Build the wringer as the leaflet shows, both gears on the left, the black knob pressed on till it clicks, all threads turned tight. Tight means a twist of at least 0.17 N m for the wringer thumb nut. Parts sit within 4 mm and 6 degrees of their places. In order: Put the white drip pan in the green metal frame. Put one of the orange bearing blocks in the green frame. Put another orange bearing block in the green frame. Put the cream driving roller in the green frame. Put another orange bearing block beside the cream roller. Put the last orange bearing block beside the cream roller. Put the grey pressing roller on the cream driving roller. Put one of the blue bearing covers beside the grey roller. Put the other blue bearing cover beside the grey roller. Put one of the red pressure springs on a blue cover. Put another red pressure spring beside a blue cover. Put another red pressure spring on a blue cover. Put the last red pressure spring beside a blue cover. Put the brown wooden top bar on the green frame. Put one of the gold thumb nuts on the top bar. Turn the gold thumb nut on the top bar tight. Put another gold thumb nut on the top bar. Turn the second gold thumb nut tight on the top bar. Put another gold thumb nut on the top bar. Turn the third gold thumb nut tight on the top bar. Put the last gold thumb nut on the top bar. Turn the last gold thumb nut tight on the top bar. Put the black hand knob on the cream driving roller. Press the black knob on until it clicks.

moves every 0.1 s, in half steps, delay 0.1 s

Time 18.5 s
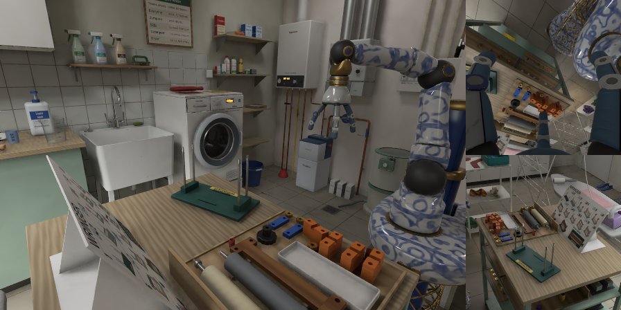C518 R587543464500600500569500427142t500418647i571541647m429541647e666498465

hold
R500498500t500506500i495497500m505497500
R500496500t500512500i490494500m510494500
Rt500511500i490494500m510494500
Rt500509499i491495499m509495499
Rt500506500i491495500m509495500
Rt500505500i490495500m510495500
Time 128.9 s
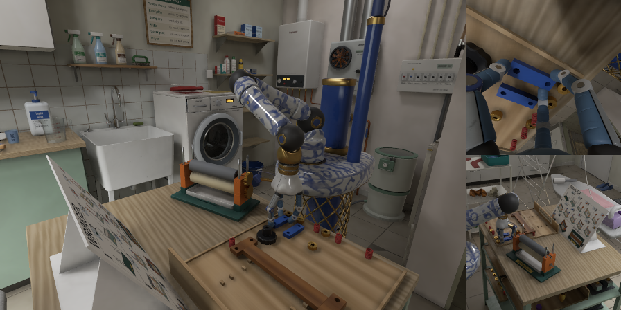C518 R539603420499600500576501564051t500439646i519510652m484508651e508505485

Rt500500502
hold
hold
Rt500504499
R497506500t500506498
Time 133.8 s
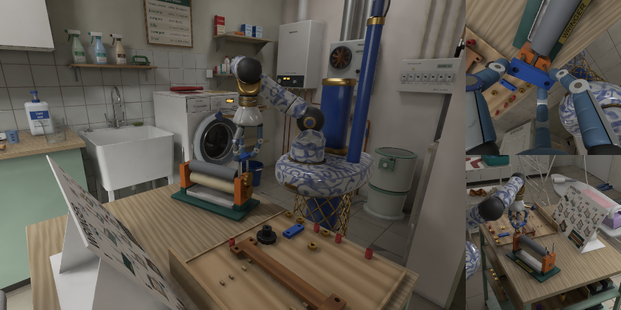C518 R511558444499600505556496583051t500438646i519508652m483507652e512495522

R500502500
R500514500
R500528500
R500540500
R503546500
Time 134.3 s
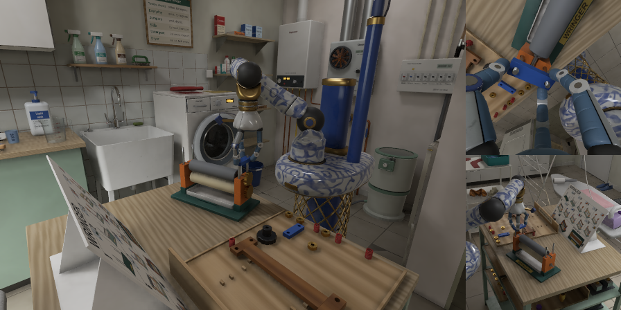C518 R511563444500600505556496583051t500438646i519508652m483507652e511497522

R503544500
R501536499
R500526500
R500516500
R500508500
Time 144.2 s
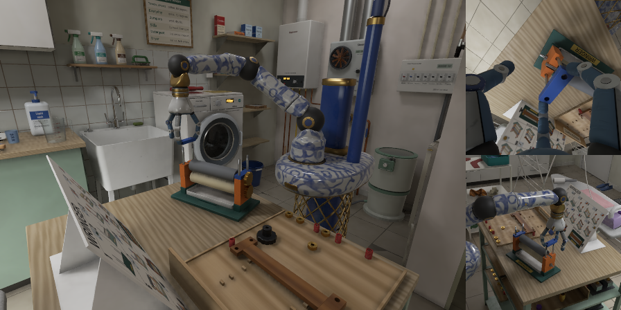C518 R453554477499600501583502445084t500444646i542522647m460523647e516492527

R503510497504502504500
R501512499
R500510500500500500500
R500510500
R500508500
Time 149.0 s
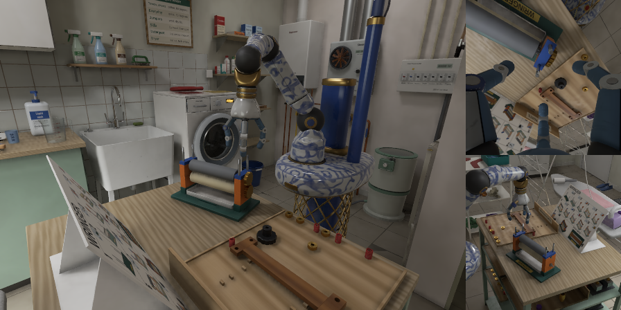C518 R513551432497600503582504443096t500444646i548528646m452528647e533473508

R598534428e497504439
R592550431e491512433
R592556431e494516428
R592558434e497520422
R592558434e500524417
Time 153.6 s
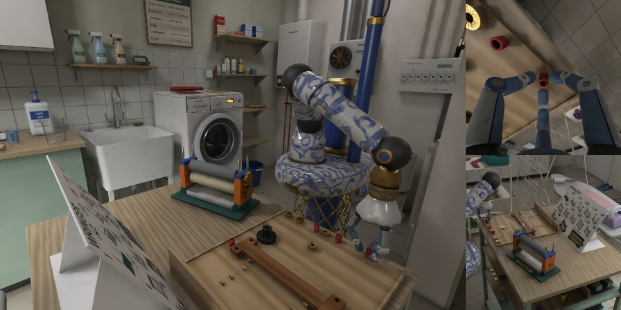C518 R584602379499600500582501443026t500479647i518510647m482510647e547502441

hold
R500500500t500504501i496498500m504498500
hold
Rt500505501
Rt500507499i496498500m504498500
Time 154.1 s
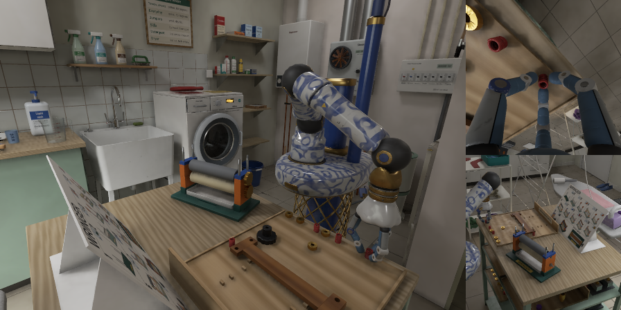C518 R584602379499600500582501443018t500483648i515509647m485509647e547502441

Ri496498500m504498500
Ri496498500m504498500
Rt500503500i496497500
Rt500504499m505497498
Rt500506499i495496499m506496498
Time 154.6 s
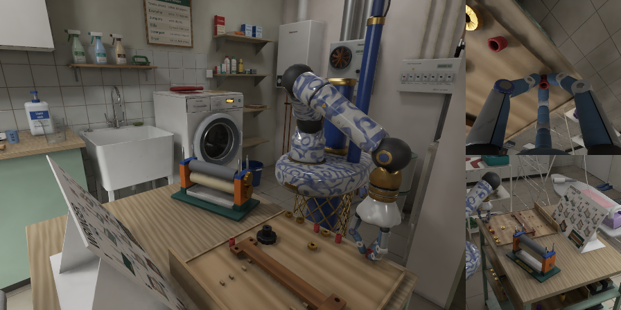C518 R584602379499600500582501443012t500487647i513508648m488507648e547502441

Rt500507497i494495497
Rt500508497i492494496m507496497
Rt500508495i493494496m508495496
hold
hold
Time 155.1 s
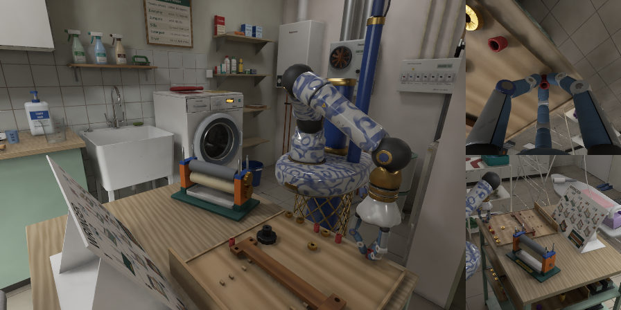C518 R584602379499600500582501443011t500488647i513507648m488507648e547502441

R496482504
R487464510
R468452522
R450448532
R433440545e456458564
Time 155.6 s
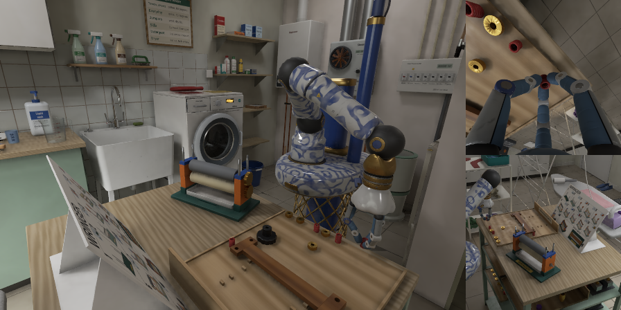C518 R578593384498600500582501442010t500489646i513507648m489507648e544495448

R421434554501498499500
R413430559
R408430560
R404432565
R401434567503498500500e477462594
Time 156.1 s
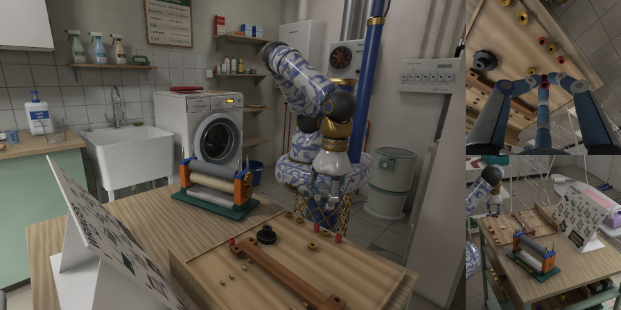C518 R555575400499600500582501443010t500489646i513507648m489507648e534482472

R400438566e480470592
R398442567e487474590
R397448569e491480586
R397450569501498501500e494486581
R400452566
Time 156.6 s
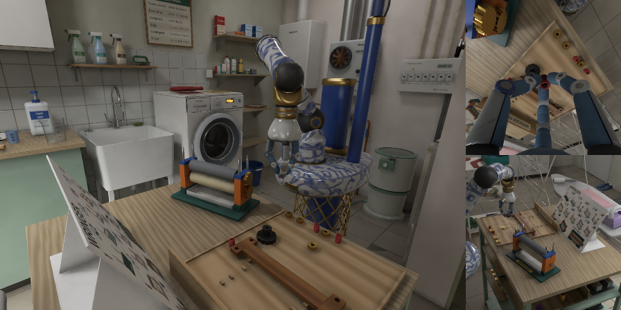C518 R528559418499600500583501444010t500489646i513507648m489507648e531475496

R405456563
R415466556
R427476548
R443490538
R457500527500498500500
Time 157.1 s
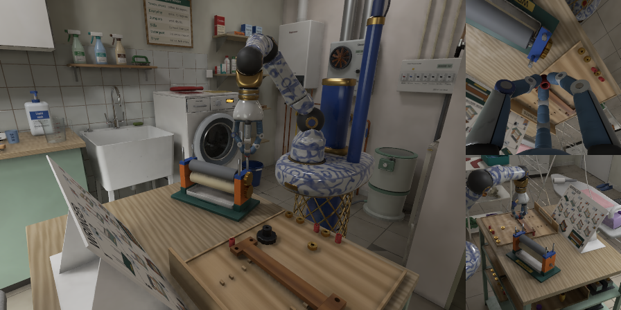C518 R507552433499600501583501445010t500489646i513507648m489507648e530475509

R476502515
hold
R500500500
hold
hold
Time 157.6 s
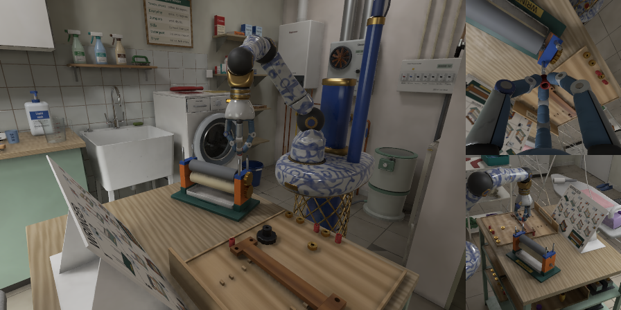C518 R504552435499600501584501445010t500489646i513507648m489507648e529475510

R499504501
R497508503499500496500e487510507
R497510503e486512508
R497512500
R501512499
R501510499
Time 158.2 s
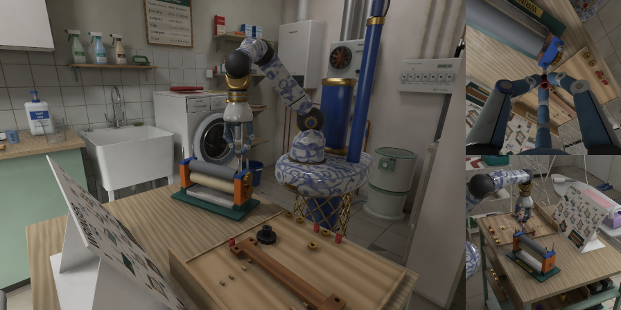C518 R504555435501600500584499445010t500489646i513507648m489507648e527477511

R499510501
R499510501
R500506500
R500502500
hold
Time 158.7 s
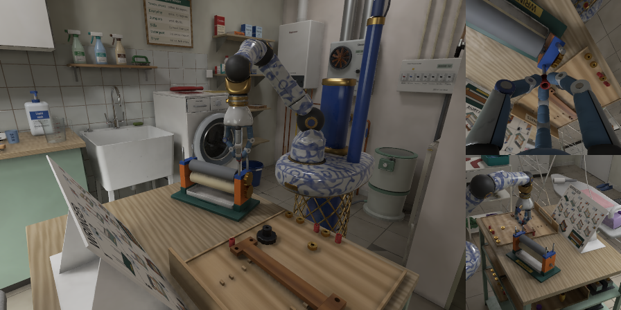C518 R504557435501600500584499445010t500489646i513507648m489507648e526478511

hold
R500518500
R500534500
R500542500
R500544500
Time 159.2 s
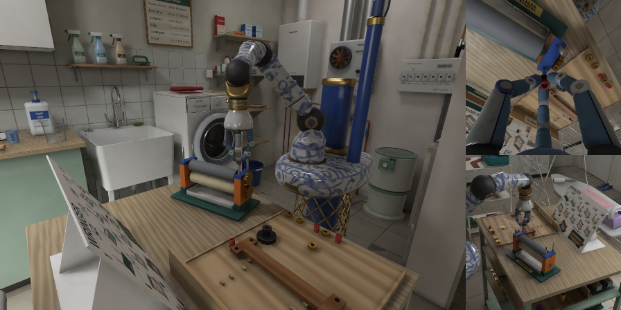C518 R504562435501600500584499445010t500489646i513507648m489507648e525479510

R500536500
R500524500
R501512501
hold
hold
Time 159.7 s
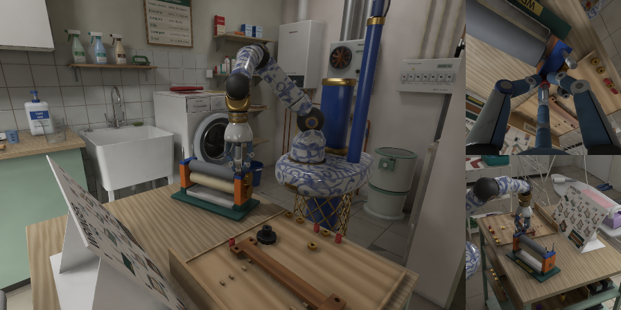C518 R504569435501600500584499445010t500489646i513507648m489507648e523481509

Rt500500501i494496497m501499499
Rt500500501i498499499m501500500
Rt500500499i501500500m500501500
Rt500500499i502501500m500501500
Rt500499499i502501500m499501500
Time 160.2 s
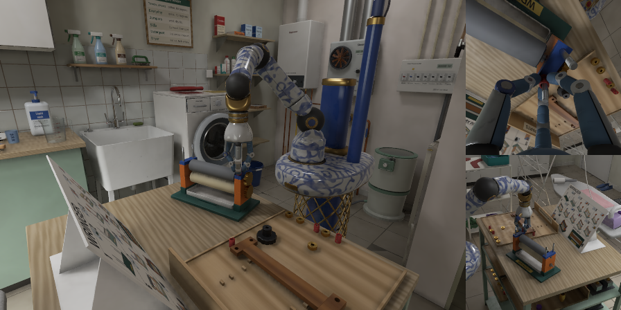C518 R504569435501600500584499445013t500487647i514508649m488507648e523481509

Rt500498500i502501500m498501500
Rt500494499i505503499m495503499
Rt500492500i506504499m493504499
Ri504503499m494503499
hold
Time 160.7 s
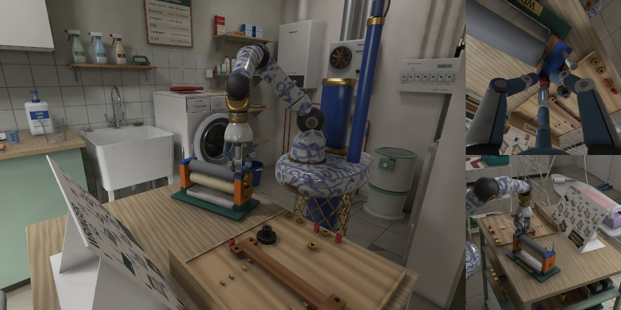C518 R504569435501600500584499445025t500480646i519511647m483510647e523481509

Ri500500499
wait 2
R499498499
R499494499
R500484500
R501470501
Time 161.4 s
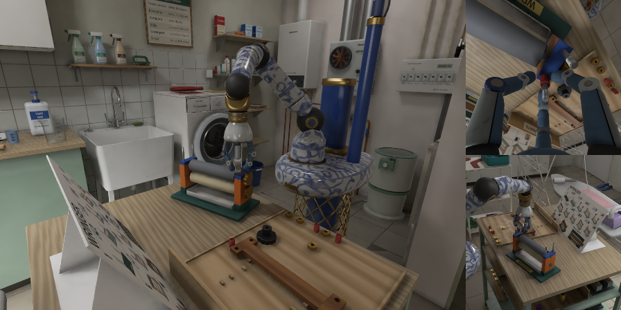C518 R504568435501600500584499445029t500478647i520511646m480511647e523480510

R509454497
R517444489500496500500e516486502
R539446477500492500500e516486493
R559460466500488500500
R579500455500484500500
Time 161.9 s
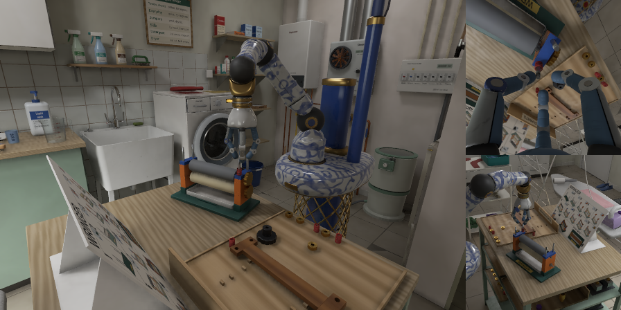C518 R509555432501600500586499449029t500478647i520511646m480511647e528476508

R593540447500480500500
R596560444500480500500
R597562445500480500500e491516433
R597564445500480500500e492522425
R596564447499480501500e497524419
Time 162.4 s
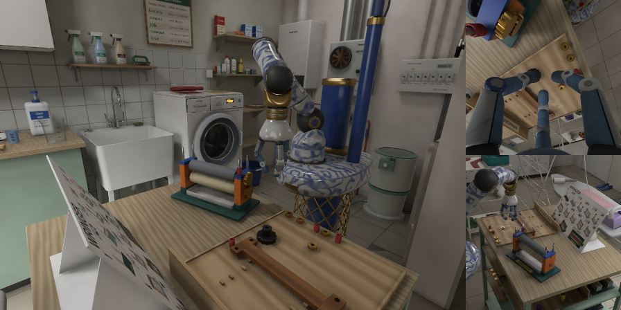C518 R534567417500600501594500465029t500478647i520511646m480511647e527479491

R597562445499480501500e503528414
R596562447500482500500
R587560449500482500500
R580554453497484500500
R570548460497486500500
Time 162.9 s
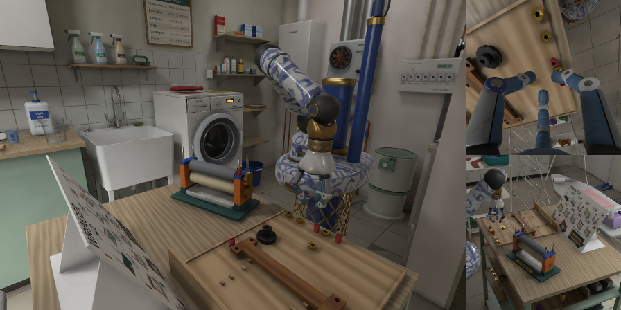C518 R559584403499600501598501482029t500478647i520511646m480511647e531487467

R556542469500488500500
R543534475500490500500
R531524484
R516512490497496500500e500514486
hold
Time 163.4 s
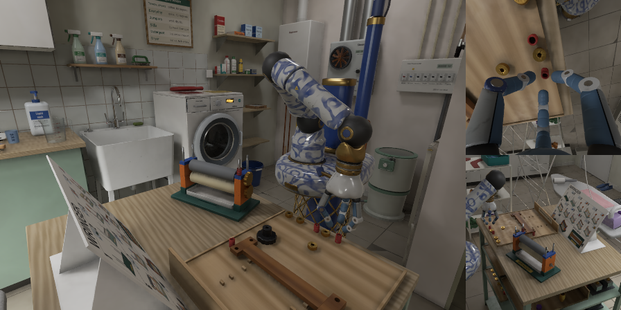C518 R571593395498600501600502491029t500478647i520511646m480511647e534494456

hold
hold
R501512501m501500500
R501526501t500501500i499500500m501499500
R500530500
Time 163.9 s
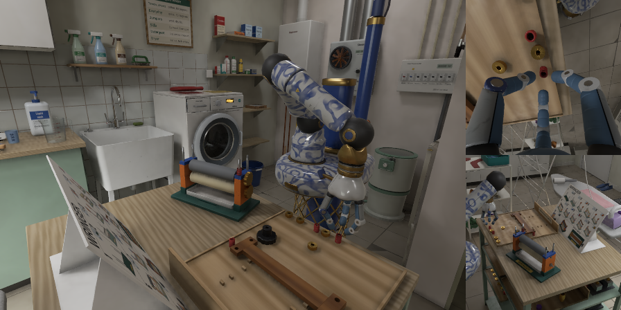C518 R572595395498600500600502491029t500478647i520511646m480511647e534495455

R500528500
R500522500
R499518501
hold
hold
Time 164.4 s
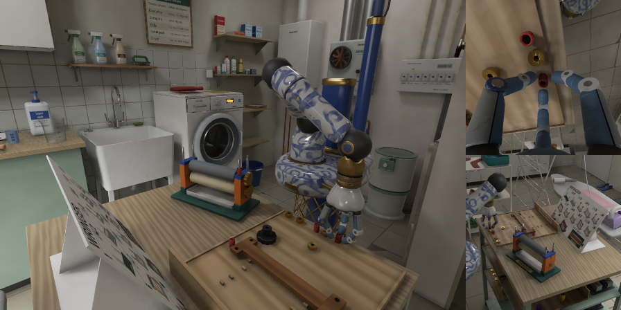C518 R571602395498600500600502491027t500479647i519511646m481511647e534498453

hold
Rt500504501i497498500m504498500
R500500500
Rt500505501i497498501
Rt500507499i496498500m504498500
Ri496498500m504498500
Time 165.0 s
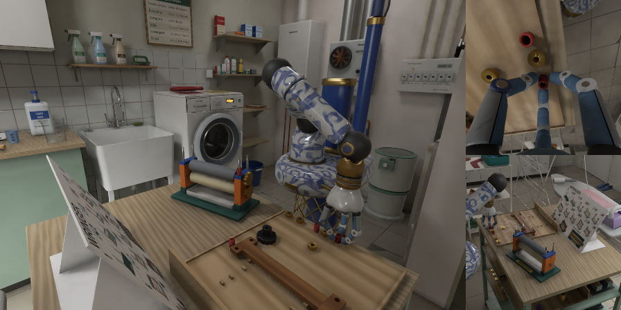C518 R571602395498600500600502491019t500483648i516509647m485509647e534498453

Ri496498500m504498500
Ri496497500m504498500
Rm504498499
Rt500502499i496497500m505497499
Rt500503499i495497499m506497498
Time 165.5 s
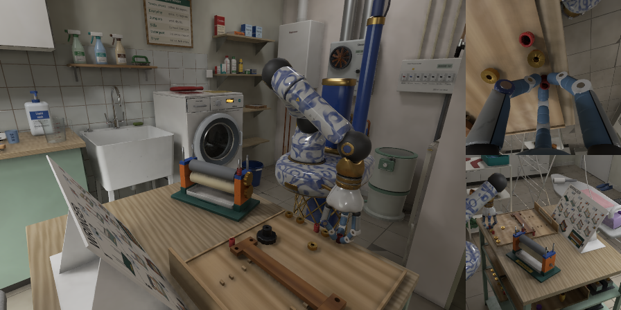C518 R571602395498600500600502491012t500487647i513507648m487507648e534498453

Rt500504499i494497498
Rt500505498i491496496m508497497
R500498500t500506498i491497496m508497496
R496482504
R490464510
R474450522
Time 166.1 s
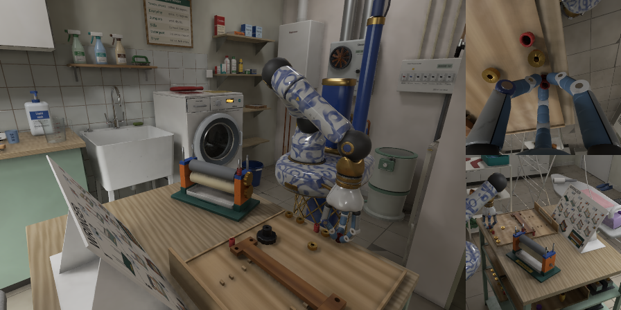C518 R571599396498600500600502492011t500488647i513507648m488507648e534495455

R458444535
R441436548501500499500e472460577
R432430557e471460591
R424428562
R419426566501498501500
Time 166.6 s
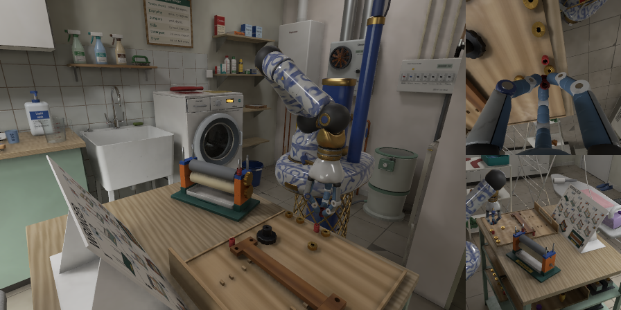C518 R557583407499600500600501491011t500488647i512508648m488507648e528484477

R415426570
R414428572501498499500e492476607
R414430572e494486603
R411434572503498500500e501490596
R415436570e505496586
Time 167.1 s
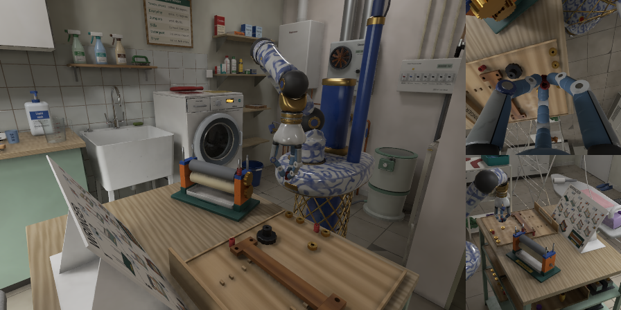C518 R535563427499600500600501493011t500488647i512508648m488507648e528477506

R421440565
R428454558
R435470551
R447488543501498501500
R460502533
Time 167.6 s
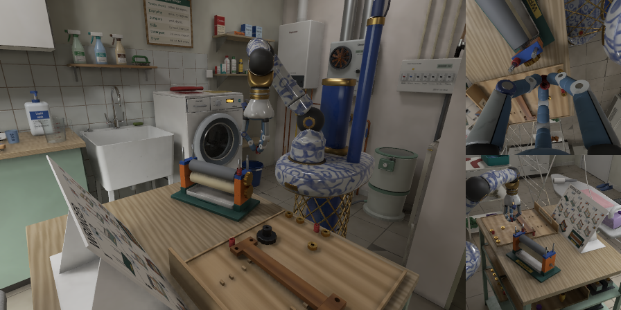C518 R516551443499600501600501494011t500488647i512508648m488507648e528478523

R478506518
hold
hold
hold
hold
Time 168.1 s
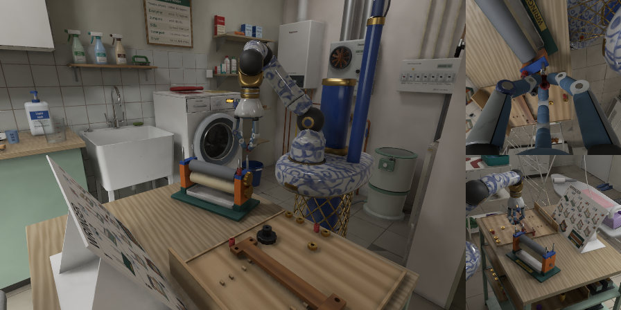C518 R512552446499600501600501494011t500488647i512508648m488507648e528479524

R496504499500500497500
R494508497501500496500
R496510499501500496500
R497510500
R499510501
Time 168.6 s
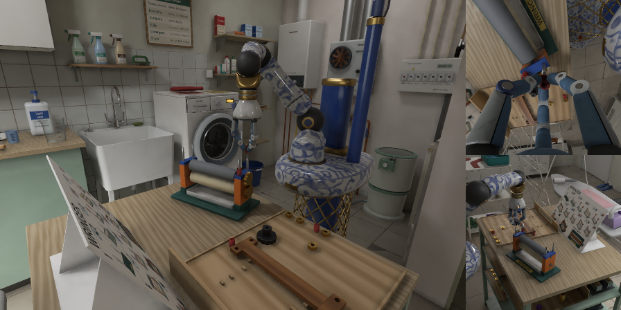C518 R511554446501600502600499494011t500488647i512508648m488507648e526480523

R500512500
R500512500
R500510500
hold
hold
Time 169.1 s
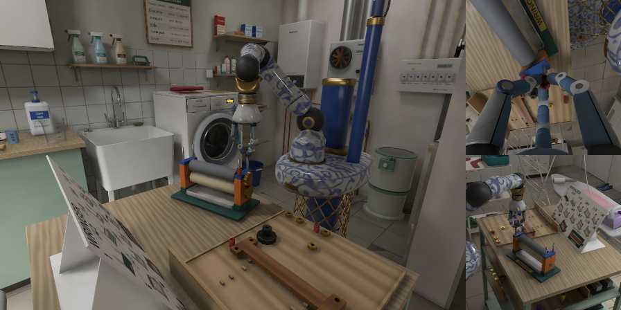C518 R511557446501600502600499494011t500488647i512508648m488507648e525481523

hold
R500518500
R500534500
R500542500
R500542500
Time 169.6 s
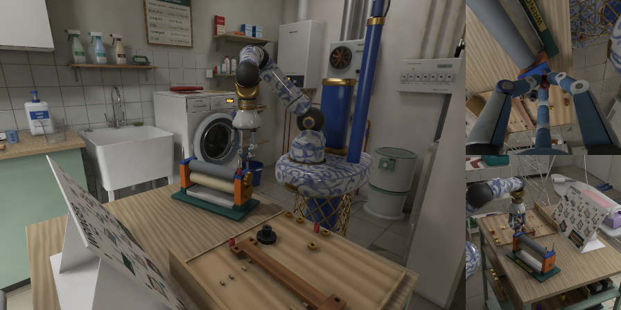C518 R511563446501600502600499494011t500488647i512508648m488507648e524482522

R500536500
R500524500499500499500
R501512501
hold
hold
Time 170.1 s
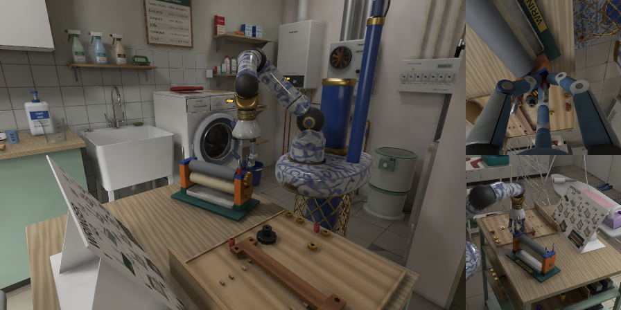C518 R511568446502600501600498494011t500489647i512508648m488507648e522484522

hold
Rt500500499i499499499m501499500
Rt500499500i499500500m501500500
Ri501500500m499500500
Rt500499500i501501500m499501500
Rt500498500i502501500m498501500
Rt500497500i502502500m498502500
Rt500492500i506503499m494504499
Rt500492500
Ri504502499
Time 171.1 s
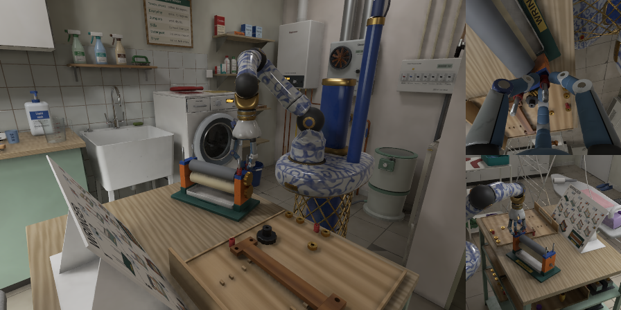C518 R511569446502600501600498494022t500482647i517510648m483510648e522484522

Rt500497499i502501499m498501499
Ri500500499
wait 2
R500498500
R500490500
R499476499
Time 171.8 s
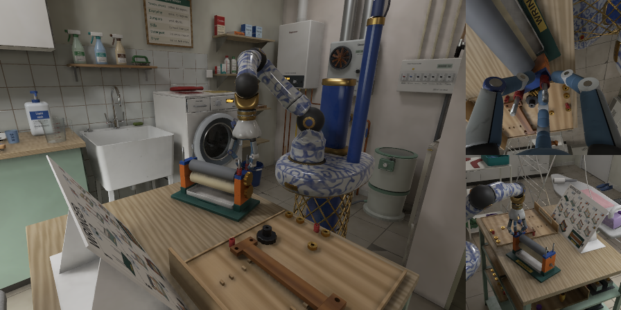C518 R511568446502600501600498494029t500477646i519511647m481511646e522483522

R504462496e506492500
R513450490501504501500e513486496
R529452478501514501500
R552466461500526500500
R569500448500532500500
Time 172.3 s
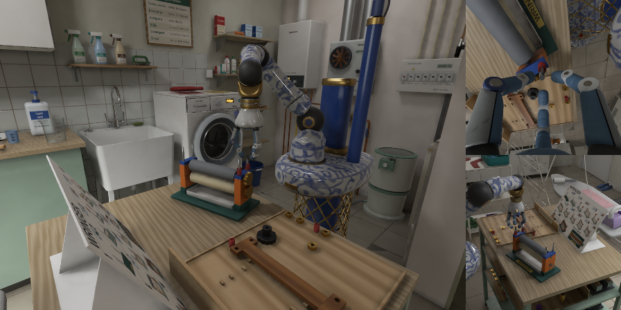C518 R515557442501600502599499487029t500477646i519511647m481511646e527478519

R578540442500536500500
R580566439500538500500
R582576438500540500500
R582576438499540501500e506504405
R582574438499538501500e505512404
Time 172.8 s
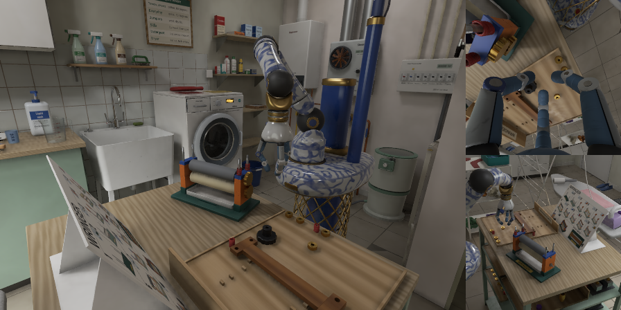C518 R536571426500600502589501454029t500477646i519511647m480511646e531475496

R579570444499536501500e509518405
R570564449499534501500
R560556456497530500500
R550548463497524500500
R539538471499518501500
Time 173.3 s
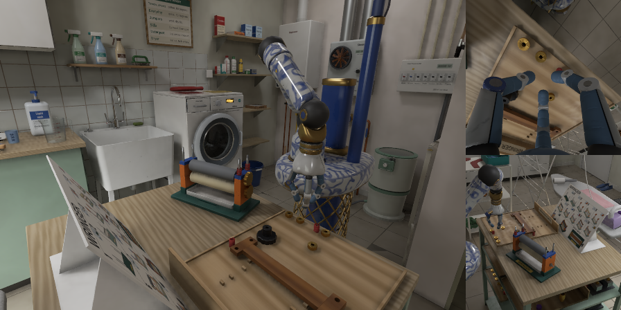C518 R554588412499600501570501429029t500477646i519511647m480511646e534480474

R530528479500512500500
R519516488499508499500
hold
R500500500
hold
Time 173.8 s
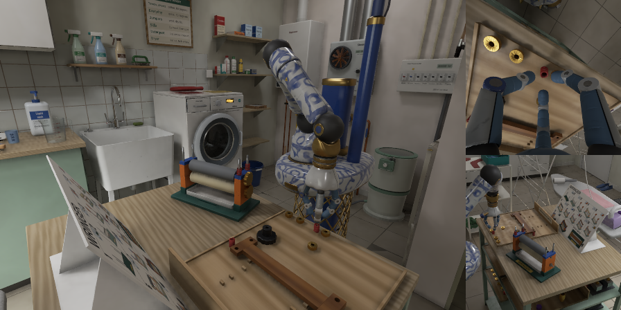C518 R560593408499600501564501423029t500477646i519511647m480511646e536483468

hold
Rt500504500
hold
hold
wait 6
R500514500
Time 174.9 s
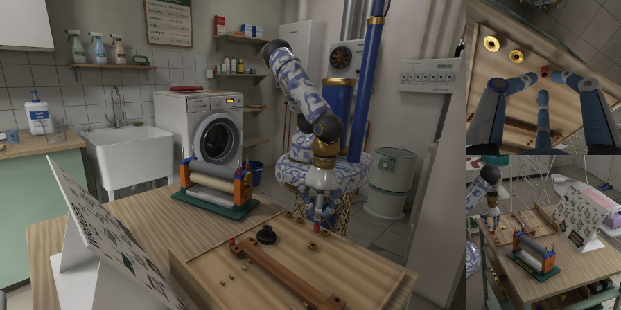C518 R560593408500600501564501423027t500481646i519511647m480511646e536483468

R499528499
R499532499
R500530500
R500524500499500501500
R500518500
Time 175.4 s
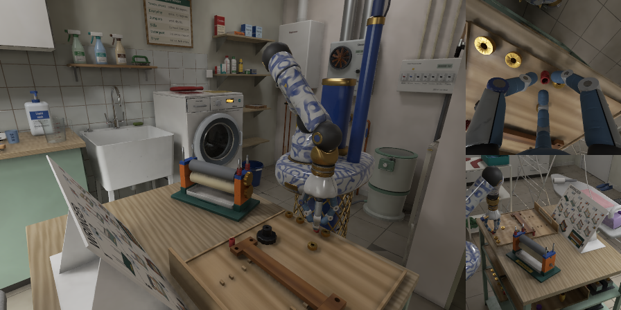C518 R560600408500600501564501423027t500481646i519511647m480511646e535486464

R501510501
hold
hold
Rt500505501i496498501m504498501
hold
hold
